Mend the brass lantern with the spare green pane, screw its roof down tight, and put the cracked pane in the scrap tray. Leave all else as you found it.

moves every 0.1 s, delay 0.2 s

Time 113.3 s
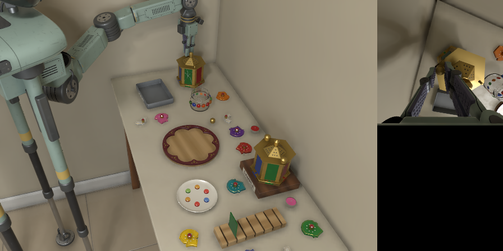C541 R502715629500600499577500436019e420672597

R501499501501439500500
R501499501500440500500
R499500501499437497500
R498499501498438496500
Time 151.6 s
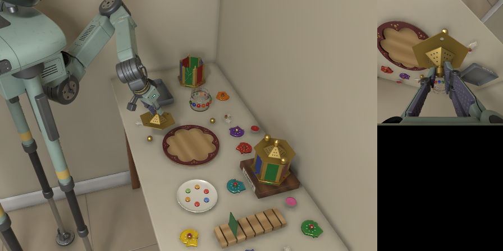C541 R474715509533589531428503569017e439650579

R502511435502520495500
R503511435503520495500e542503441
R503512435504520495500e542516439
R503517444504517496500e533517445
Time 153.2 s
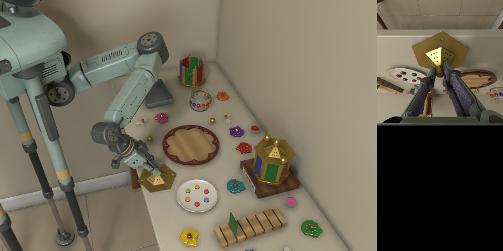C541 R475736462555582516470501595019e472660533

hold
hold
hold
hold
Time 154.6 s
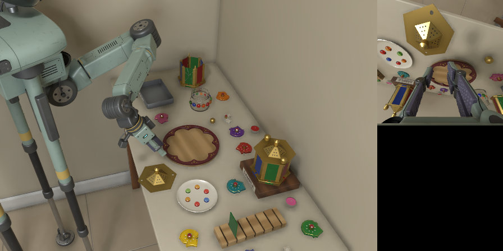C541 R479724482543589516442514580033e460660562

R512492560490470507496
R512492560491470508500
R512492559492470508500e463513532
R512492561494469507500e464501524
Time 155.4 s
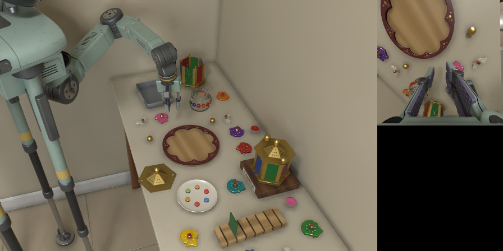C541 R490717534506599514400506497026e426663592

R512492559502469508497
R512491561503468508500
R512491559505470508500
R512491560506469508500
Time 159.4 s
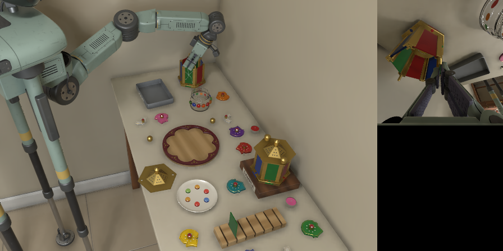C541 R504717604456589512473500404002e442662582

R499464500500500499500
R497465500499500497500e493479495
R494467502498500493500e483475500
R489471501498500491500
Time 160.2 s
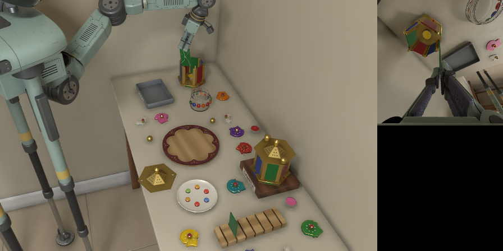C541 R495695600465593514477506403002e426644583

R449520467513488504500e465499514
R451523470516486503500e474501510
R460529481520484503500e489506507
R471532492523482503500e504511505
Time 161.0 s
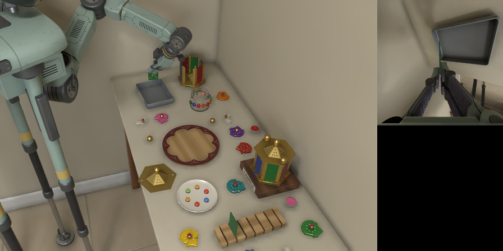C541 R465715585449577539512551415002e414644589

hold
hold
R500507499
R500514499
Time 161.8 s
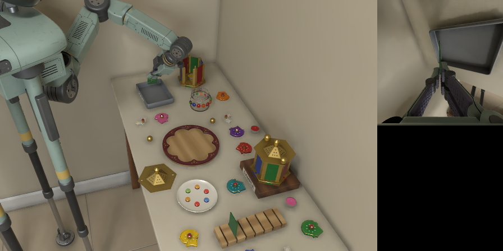C541 R464723585448576540512553416002e416648591

hold
hold
R500500500
hold
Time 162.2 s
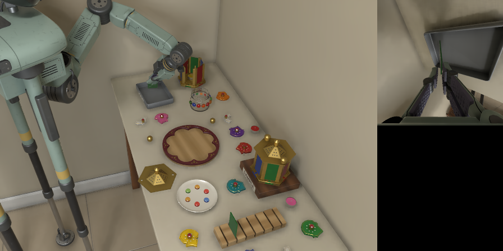C541 R464726585448576540512553416017e417649591

hold
R500501499
R500504497
R501507494
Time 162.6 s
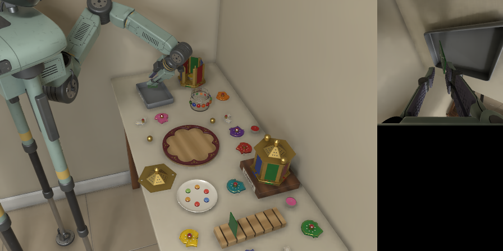C541 R464726584448576540512553416024e417649591

R501510492
R501512491
R501512492
R501512492
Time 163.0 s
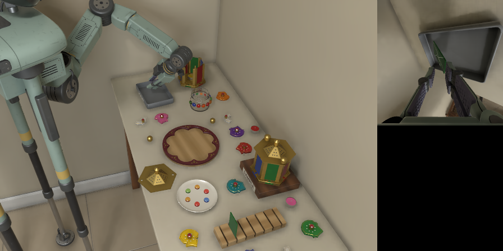C541 R465730581448576540512553416024e419652591

R501511493
R501511493
R502510493
R502508491
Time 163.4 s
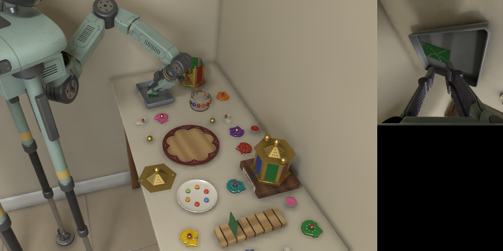C541 R465735578448576540512553416024e422654591

R502504490
R501500491
R500498495
hold
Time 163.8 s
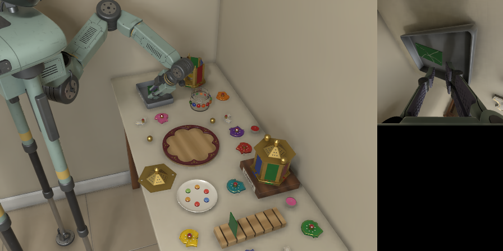C541 R466737574448576540512553416024e425656591

R500500500
hold
R500499500
R500493500
R501486500
R501477497499500499500
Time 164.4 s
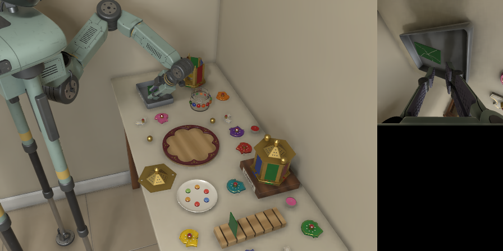C541 R466736574448576540512553416024e424655590

R503472492499499496500
R510478477498496487500
R518489460497492478500e492493500
R522495451495490474500e494509507
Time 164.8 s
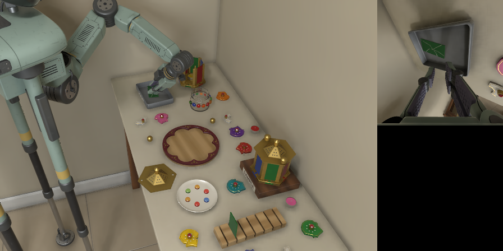C541 R467727571452579539516551416024e421649589

R522497451493489474500e496513508
R522498451492489475500e499518509
R522497449491488474500e503522508
R523497449490488475500e505517505
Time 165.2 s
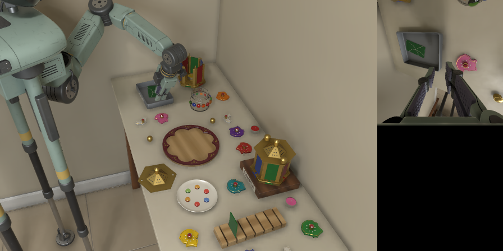C541 R476724551481594527545533417024e420653592

R523496450489488475500
R524496447487487475500
R525496444486487477500
R526496441484487479500
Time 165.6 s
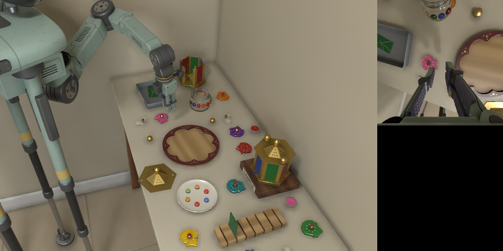C541 R486722529513598512565500424024e422657592

R526495441483487482500e528509489
R525495442483487485500e534511484
R525495440483487488500
R525495440483487492500
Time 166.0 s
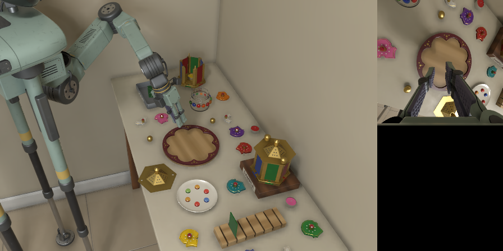C541 R496720504540591496574465443024e434660587

R525495442483488495500
R525496441483488498500
R525496441484488501500
R524496441485488505500
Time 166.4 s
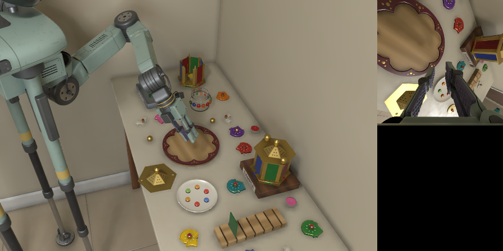C541 R507718478551584483578446469024e452663574

R524496441485489508500
R524496442486489511500
R524496441487489513500
R524496441488489515500
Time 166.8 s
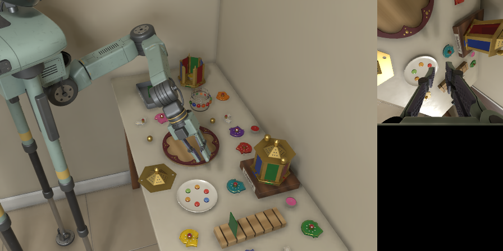C541 R517716453547584473586450495024e467669554

R524495441488489516500e523526442
R524495440489488516500e521545433
R523498443490489516500e514543430
R520500449492490515500e505523435
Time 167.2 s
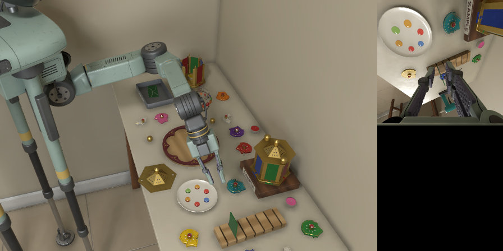C541 R527713427532588465595472517024e477680528

R517500457494491513503
R512500469495493509503
R508499480497496505500
R504500491499498502500
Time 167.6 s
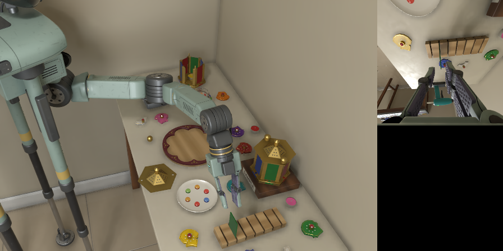C541 R535712407517589459595496532027e478684503

hold
hold
R500506504500501499496
R500512507500501499493
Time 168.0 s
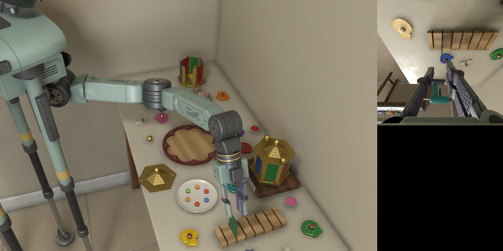C541 R536712403516589458594500535027e477684500

R500518508500501499500
R499522507500502499500
R500518505
R500512502
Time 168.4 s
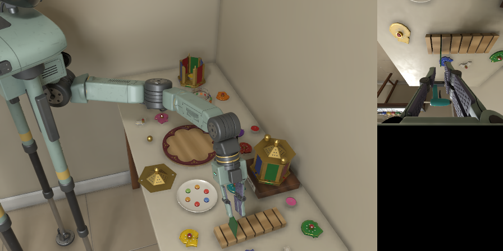C541 R536717406516589457594499533020e478688505

R500506500
hold
hold
R500500500500500500480
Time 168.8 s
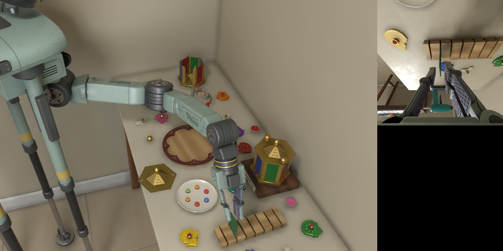C541 R536722407516589457595498533020e478690506

hold
hold
hold
hold
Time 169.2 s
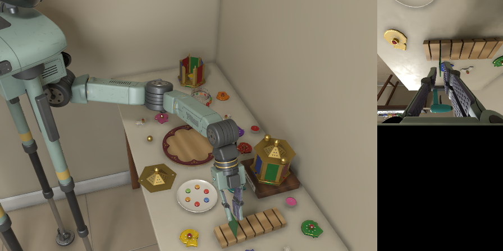C541 R536722407516589457595498533008e478690506

hold
hold
hold
hold
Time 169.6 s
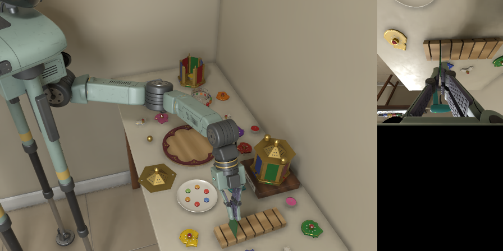C541 R536722407516589457595498533002e478690506

hold
R500499500500500500510
R500499500500500500509
hold
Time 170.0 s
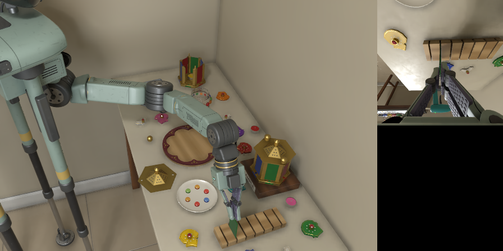C541 R536722407516589457595498533002e478690506

hold
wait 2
R500500499
R501500497
R502500494
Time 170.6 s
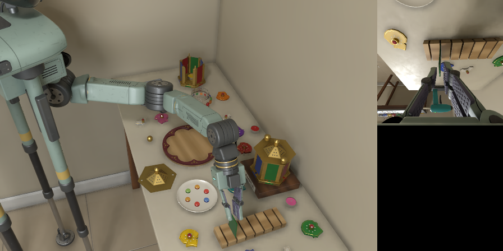C541 R536722407516589457595498533015e478690506

R502500493
R502500495
hold
hold
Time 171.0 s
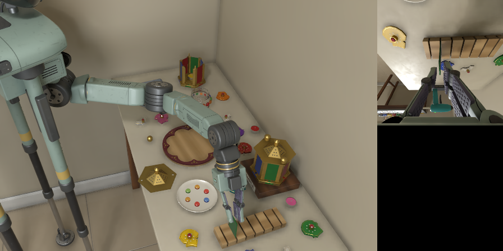C541 R537722404516589457595499533015e478689503

R500500500500500500485
hold
hold
hold
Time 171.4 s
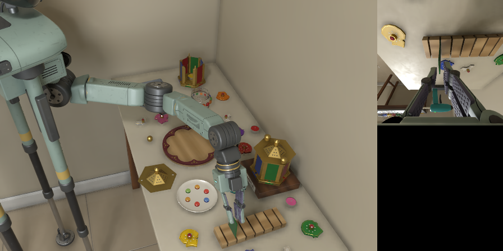C541 R537722404516589457595498533012e478689503

hold
hold
hold
hold
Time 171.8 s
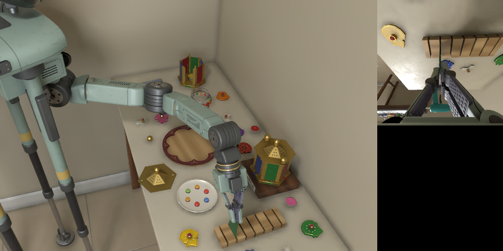C541 R537722404516589457595499533002e478689503

hold
hold
R500494500
R500485500
R499471503501501499500
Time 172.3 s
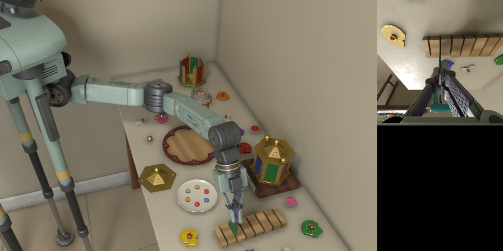C541 R537722404516589457595499533002e478689503

R497463509501503499500
R494464525503507499500
R492471541505512498500
R491484553506515498500
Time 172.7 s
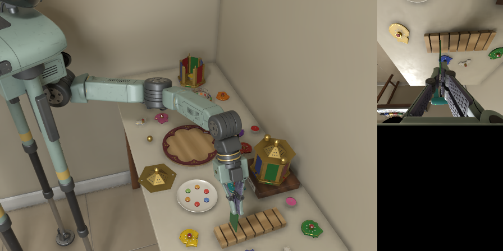C541 R536709407516589458596497529002e478681505

R490493560507518498500e500501544
R489498563508519498500e498504544
R488498564508519498500e495505544
R488498564507519499500
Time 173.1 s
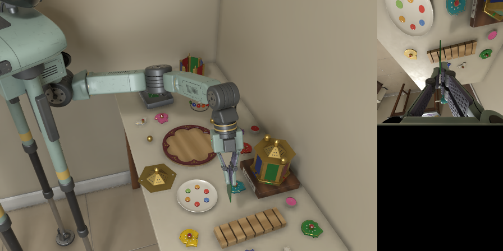C541 R532702430511592463599491506002e478681524

R489498563506520499500
R489498564506520499500e487494544
R488498563506520500500e482482546
R488498562506519501500e479475543
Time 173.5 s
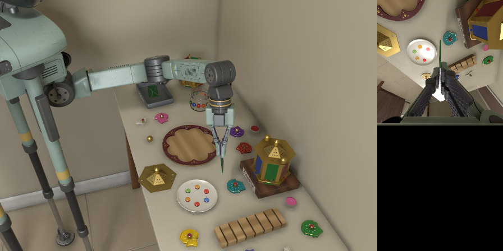C541 R528701458504595470597488477002e473681543

R488498562506519501500e476474540
R489498563505520501500e473474538
R489497562504520501500e472475534
R488497564504520501500e472478531
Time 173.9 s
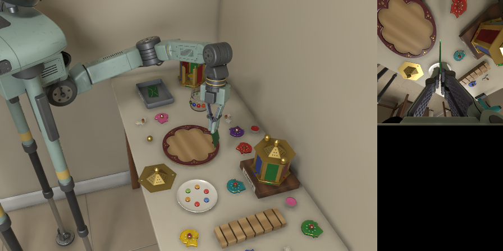C541 R523700484497597477586491450002e464670561

R488497562504519501500e474482526
R489497563503520502500e477490523
R489497562503520502500e476487520
R489498563503520502500e477488518
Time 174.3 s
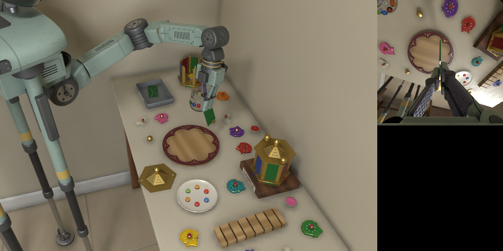C541 R518699512491598484568495427002e452663573

R489496562503520503500e477488515
R489497562502520503500e480488512
R489497561502519503500
R488497562502519504500e484495510
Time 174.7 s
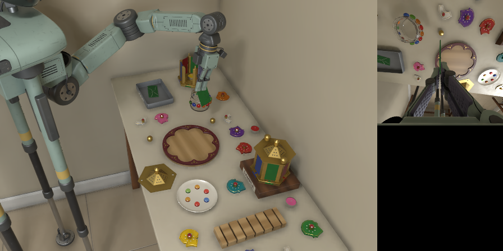C541 R513697539483598491543499410002e442658580

R489497563501520504500e484491507
R489497562501520504500e487492505
R489497561501520504500e491495504
R489497562500520505500e493492501
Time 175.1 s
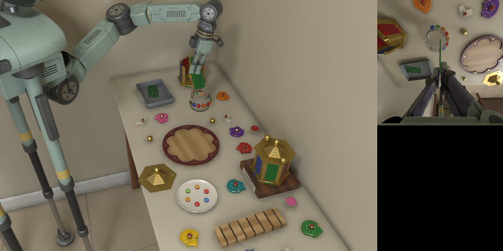C541 R508696566476597498516502401002e435655584

R490497560500519505500e495489498
R491497553500517504500e498489496
R492497545500515504500e501493496
R494498533501511503500e502496497
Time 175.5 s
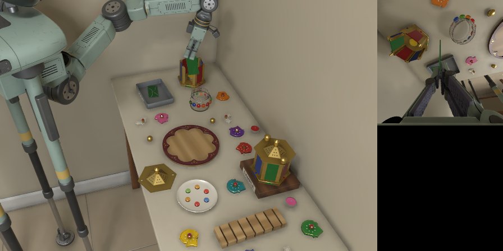C541 R504695592470595505487501401002e433651584

R497499523501507502500e503498498
R499500511
hold
R501500499500501500500
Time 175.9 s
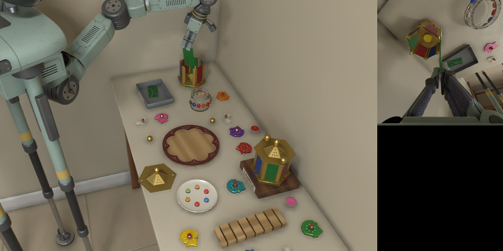C541 R501694605467594509474500403002e434651583

hold
hold
R501502499500500501500
R502505499500500502500
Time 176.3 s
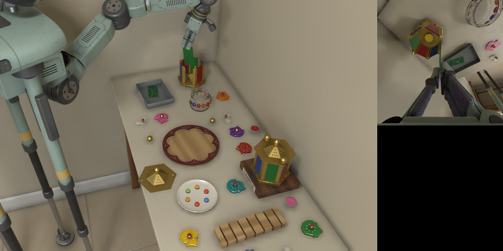C541 R501694605467594509473500404002e434651583

R503507499500500502500
R503508499501500502500
R502506499
R501505500
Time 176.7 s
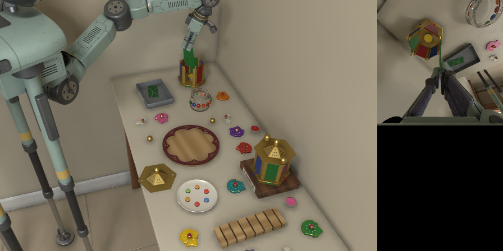C541 R502696605465593509473499404002e436652582

R499503500
R499502500
R500502500
R501502500500500502500e505499495
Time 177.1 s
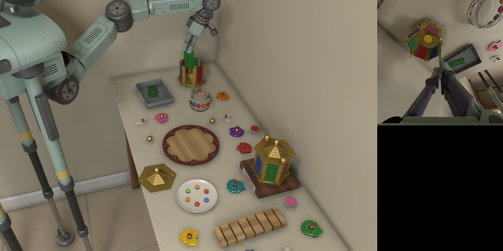C541 R502698605464593510473500404002e436653583

R502503499500500503500e508499493
R502504499e507499495
R501505500500500502500e504501498
hold
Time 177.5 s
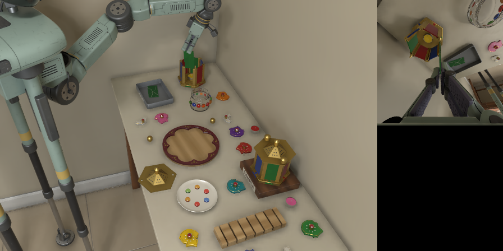C541 R503698604462592511473500404002e438652581

R501505500
hold
R501504500
R500498500499501498500
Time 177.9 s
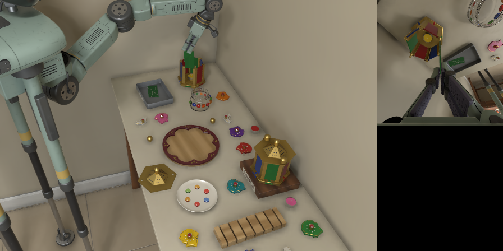C541 R503698605461592511473500404002e439652580

R498493501499501497500
R498492500499500497500
R499496500
hold
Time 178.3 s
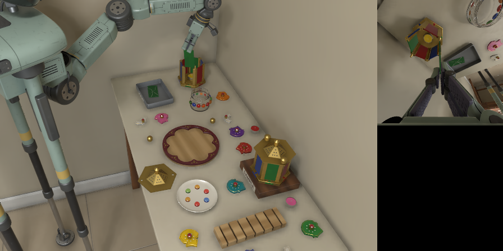C541 R502696605464593510472500404002e436651581

hold
R500501500
R500502501499500500500
R500504501
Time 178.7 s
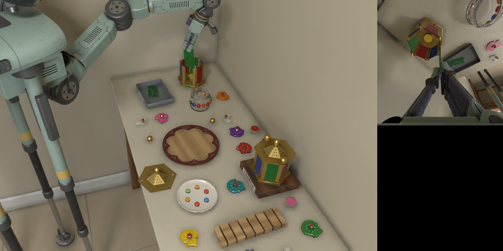C541 R502696605464593510472499404002e436651581

R500504501
R499503501
R499502500
R500502500500499501500
